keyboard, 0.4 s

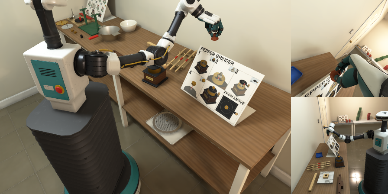R 333 533 1111, 23 97 -4, 89 -23 -40, 11, tips 15 34 124, 24 60 125, 7 60 125, -10 42 56, -22 42 51. Base. Camera 909, -5 65 76, 100 7 0

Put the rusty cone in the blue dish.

> d1 w1 x11 B 73 -38 5.0
